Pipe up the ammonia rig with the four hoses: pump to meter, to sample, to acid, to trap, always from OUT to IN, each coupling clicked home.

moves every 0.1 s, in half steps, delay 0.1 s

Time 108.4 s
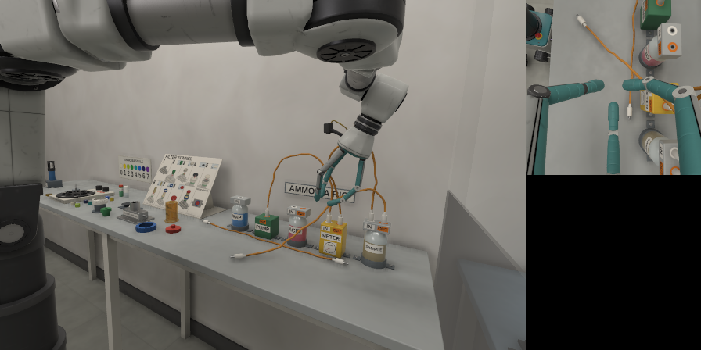C508 R540536414463589526583519553029t500479700i518510700m482511700e517462318

R369554551458508526500e506510602
R375566549457508524500
R380576548456508522500
R392592545456508521500
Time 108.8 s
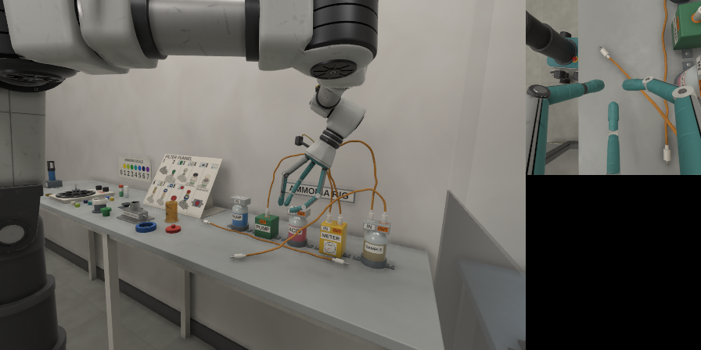C508 R517545422449586506580545540029t500479700i518510700m482511700e519463335

R404604537457506518500
R426604527466504513500
R447592517477502508500e477554575
R469572507e485542542
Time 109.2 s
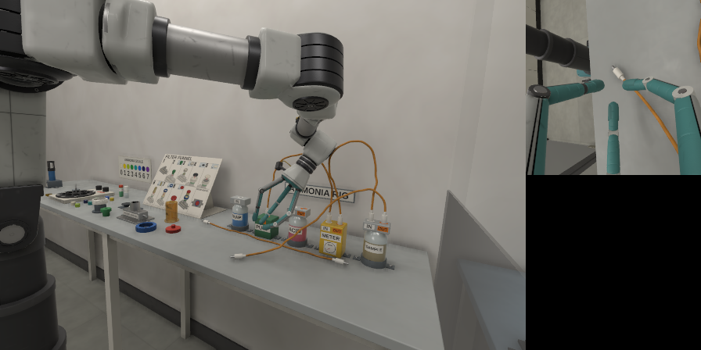C508 R500561428439578486575562524029t500479700i518510700m482511700e516472355

R482554501e490528524
R491532498
hold
hold
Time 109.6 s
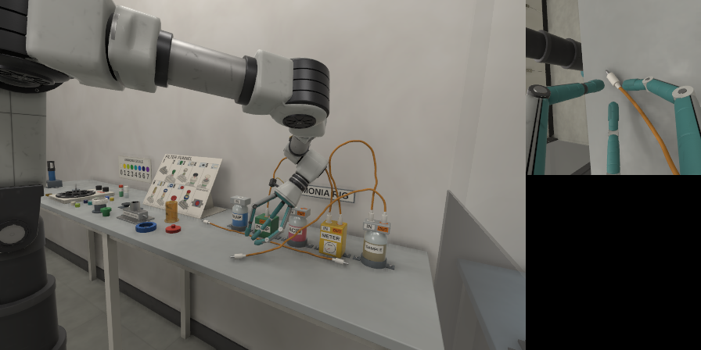C508 R495572428438576483574564520029t500479700i518510700m482511700e514478361

hold
R486510494500500500500
R474524489501500502500
R464538483499498504500
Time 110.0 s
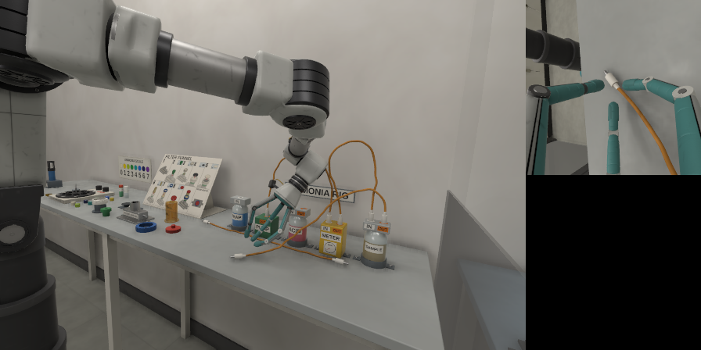C508 R495574428438577483574564521029t500479700i518510700m482511700e514478361

R464544483499498504500
R472540487499498502500
R479534493499498502500
R489524497
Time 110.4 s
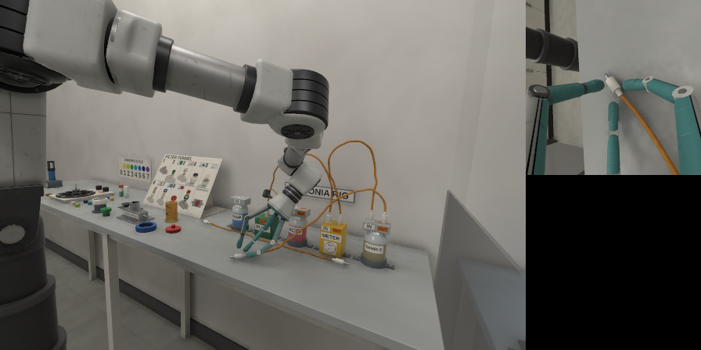C508 R489581425436575482572566521029t500479700i518510700m482511700e513482360

R493516498
R496508499
hold
hold
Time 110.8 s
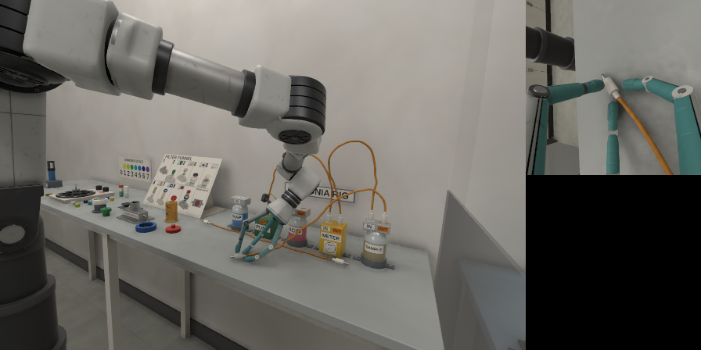C508 R489584425436575482571567521028t500479700i518509699m482509699e513484361

Rt500503499i490495500m510495500
Ri482491494m518491494
R498500499
Rt500501500i489494494m510495494
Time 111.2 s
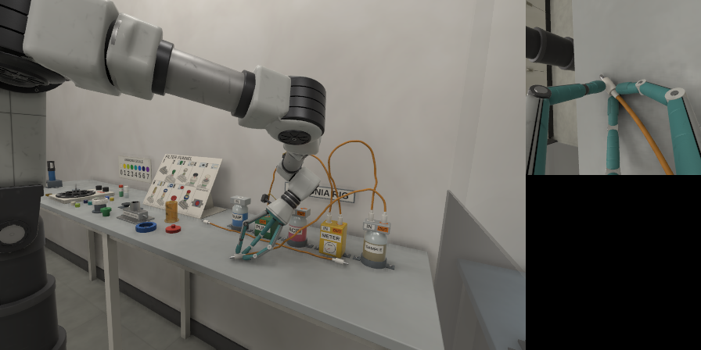C508 R488584425436575482571567521012t500482699i508504698m491503697e513485361

Ri491499496m509499496
Rm509500497
Rt500501501
Rt500502501
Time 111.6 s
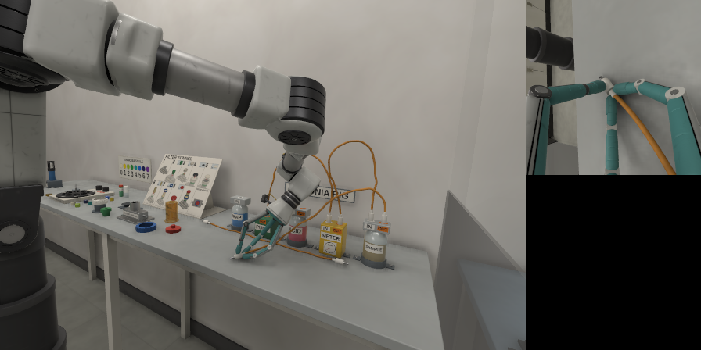C508 R489584425436575482571567521010t500482699i508502696m492502696e513485361

Rm508500497
hold
hold
hold
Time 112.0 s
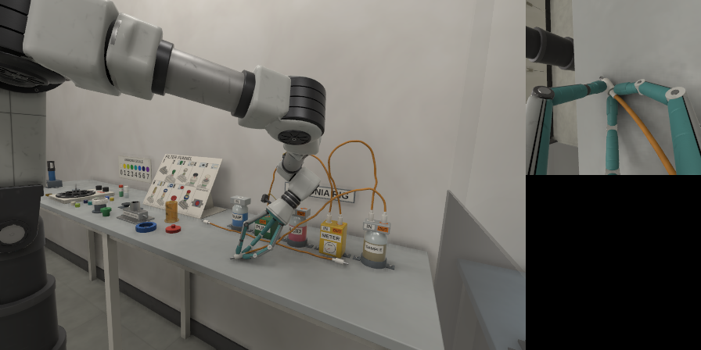C508 R489584425436574482571567521010t500483700i508503696m492503696e513485361

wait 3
R498478501
R501456502501500498500e507472490
R504428505507498488500e516446469
R506410507516496475500t500498499e523428450
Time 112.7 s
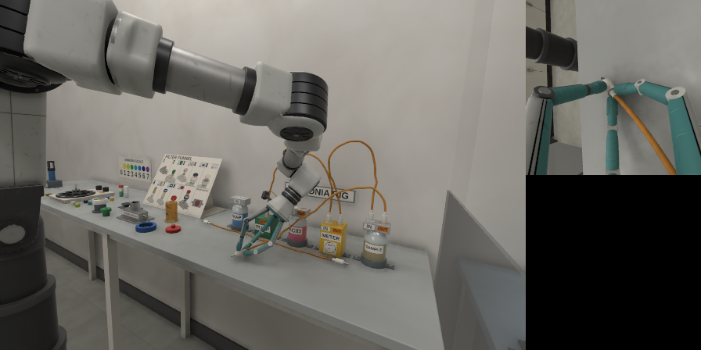C508 R489579426437576482573565522010t500483700i508503696m492503696e514480359

R510396514523492463500t500497498e524416435
R516390519529490455500t500497497e519414434
R522390527530488452500t500500499e511416443
R528396534530488450500t500501501
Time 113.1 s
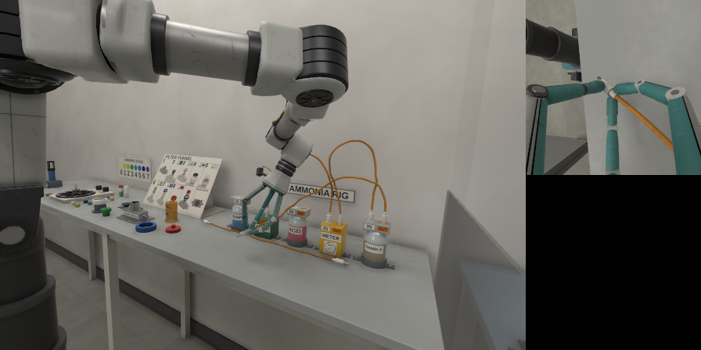C508 R493564429455589491583545533012t500480698i508503696m492503696e517469351

R534404540529486448500t500502502
R539412543527486447500
R544420546524486446500
R548428547524486444500
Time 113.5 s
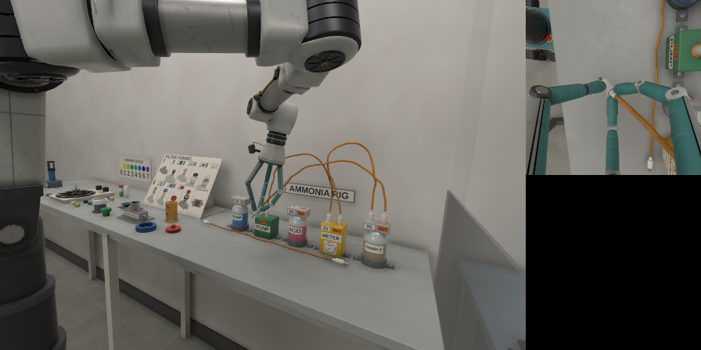C508 R501549436485599504589512545011t500482700i508503696m492503696e518457344

R549440549523486442500
R549450549521486442500e496478507
R549462549519488441500e496486516
R548474547519488441500e496496522
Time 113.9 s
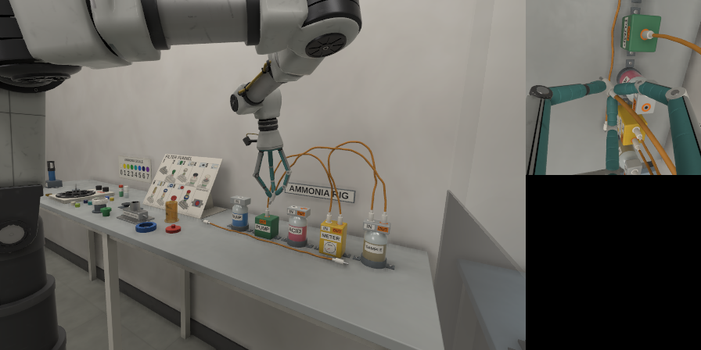C508 R513539445518597517583476551011t500482700i508503696m492503696e517452344

R546492545516488439500e499514525
R545504542516488439500e499524527
R536516534512490447500
R528522527510492456500
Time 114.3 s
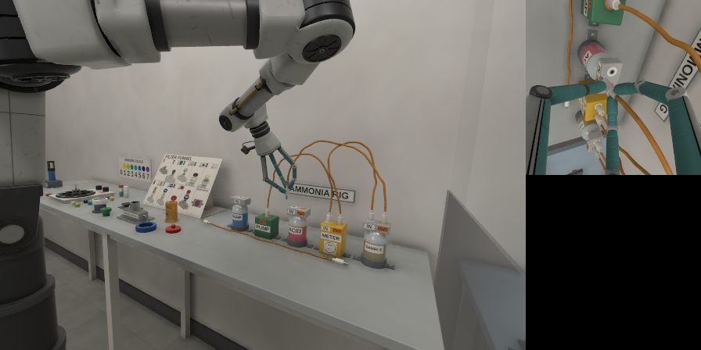C508 R524537454548583528565445552011t500482700i508503696m492503696e516452349

R522524521507494471500
R521528515
R515518508
hold
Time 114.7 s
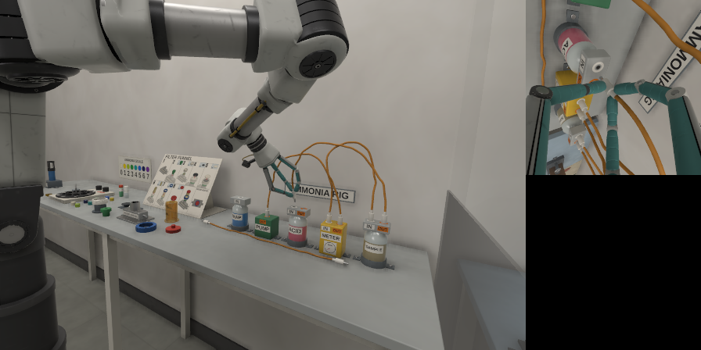C508 R529541458560573533553433552011t500482700i508503696m492503696e516457353

hold
hold
R498498501504500505500
R499500502505500509500
R501500502506500513500
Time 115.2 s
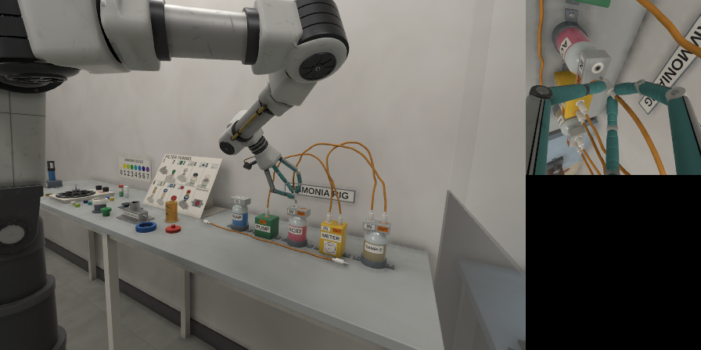C508 R530542458559573533553433552011t500482700i508503696m492503696e516458353

R501500502506500515500
R501500502506500515500
R498500501504500515500
R498502501
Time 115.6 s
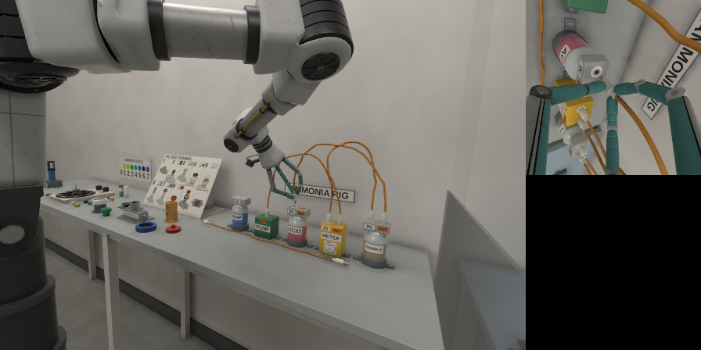C508 R530543459552577536560437549011t500482700i508503696m492503696e517459349

R496502501502500506500
R496504501
hold
hold
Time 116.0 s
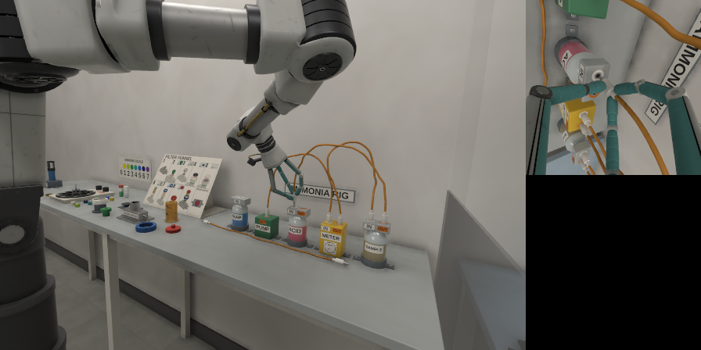C508 R530544459549579537562439549011t500482700i508503696m492503696e517459348

hold
R493496498e501494496
hold
R491498498
hold
